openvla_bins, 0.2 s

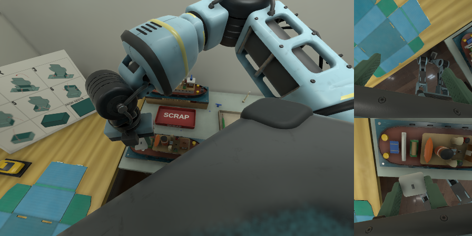R -118 80 385, 0 59 81, 99 -12 8, 40. L -407 55 101, 0 58 81, 84 -44 31, 110. Base. Head -32 54. Camera 516, 0 -58 -81

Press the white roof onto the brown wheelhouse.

128 128 128 128 128 128 82 128 128 128 128 128 128 255 128 128 128 128 128
